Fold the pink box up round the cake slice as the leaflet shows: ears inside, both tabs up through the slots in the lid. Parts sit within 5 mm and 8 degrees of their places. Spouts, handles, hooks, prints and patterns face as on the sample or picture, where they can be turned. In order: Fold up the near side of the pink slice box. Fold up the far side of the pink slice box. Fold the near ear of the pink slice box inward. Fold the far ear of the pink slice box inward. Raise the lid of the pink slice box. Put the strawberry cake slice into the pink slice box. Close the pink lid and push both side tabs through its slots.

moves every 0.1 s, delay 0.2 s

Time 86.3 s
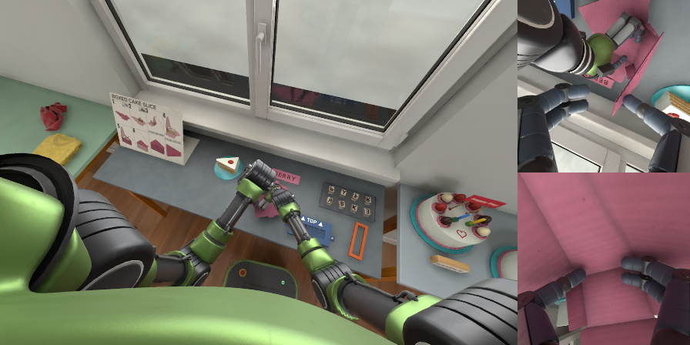C561 R502740345448585512464491407044t500468629i512530630m488530631e551656248 L505695344536588531407531520047t500536634i512472631m488471631e450658257

hold
L499500500
L496499501
L485494503499500499500
L473488506499500497500
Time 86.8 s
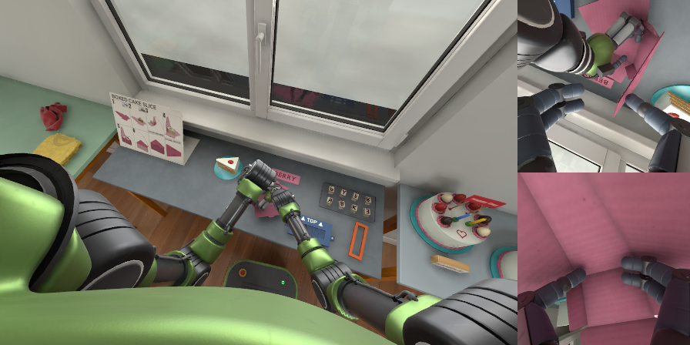C561 R502740345448585512464491407044t500468629i512530630m488530631e551656248 L505695344536588531407531520054t500538635i512467632m488467632e450658257

Rt500493504 L465485508499500496500
R500508496 L463484508499499496500t500504506i500494508m500494508
R500499496497501500500 L467487508499497497500t500514510i500487514m500487515
R500489497497502500500 L472489508498494497500t500518509i500480513m500481513
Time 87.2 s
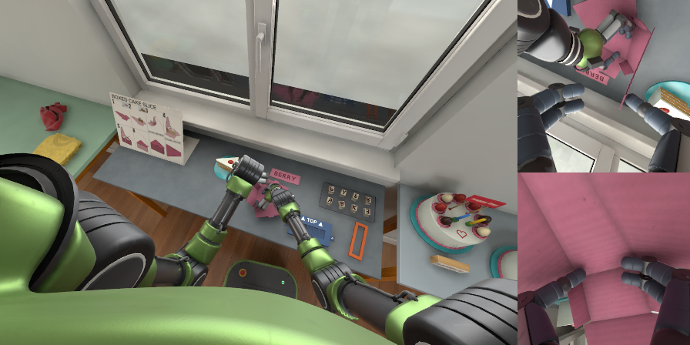C561 R502740345448585512464491407044t500468630i512530630m488530631e551656248 L496691346539587530408535520054t500538636i512467632m488467632e448658255

R500477498497503501500 L480493508497491498500t500523505i500475507m500475507
R502467500499503501500t500499500 L486495508496488499500t500522502i500473502m500473502
R508461496t500505497 L492498507496486500500i500483501m500483501
R515460492500501500500t500500502i500507506m500506505 L494499506496485500500t500510500i500489500m500490500
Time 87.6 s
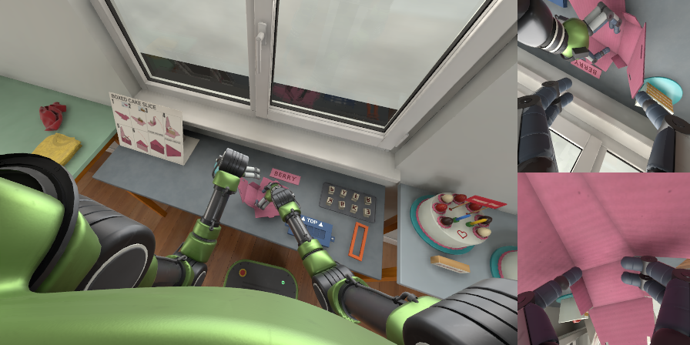C561 R502735344448585512461489408050t500462633i512530630m488530631e551656245 L487687349540587530408538512099t500560646i512443647m488444646e448658253

R523462486500500499500t500491513i500511515m500511514 L496500506495485500500t500506500i500495500m500495500
R528466480500498497500t500481514i500518514m500518514 L496500506495485500500
R531473471500496496500t500479510i500526510m500526510 L496501507497486499500t500502500
R532480463501494494500t500474503i500524504m500524504 L496501507500487498500
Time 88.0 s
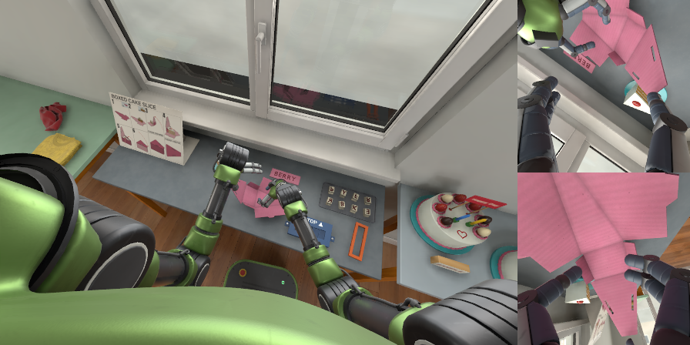C561 R508722341449585513460490409062t500459640i512538640m488538640e554657238 L484687352535588532408539493126t500574646i512427647m488427647e450658258

R533485456501493493500t500479501i500525501m500524501 L495501506502487498500
R534488451502493492500 L495501506503487498500
R535490449502492492500t500492500i500510500m500510500 L495501506503488497500
R535491449502492492500t500496499i500503500 L496501506503488497500
